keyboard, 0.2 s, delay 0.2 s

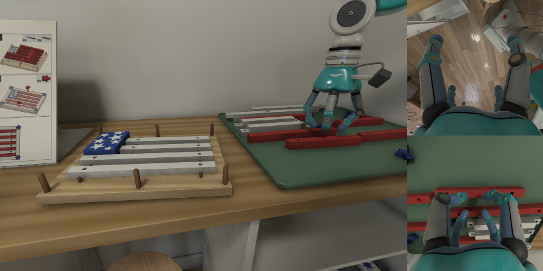R 286 150 397, 1 100 -8, -79 6 61, 38, tips 0 -26 123, 25 0 123, 0 25 123, -26 0 123. L -353 -1 -44, 0 100 0, 79 0 62, 126, tips 0 73 123, 73 0 123, 0 -73 123, -73 0 123. Base. Head -38 24. Camera 202, 0 41 91, 100 0 0

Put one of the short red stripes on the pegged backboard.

R> f10 s1
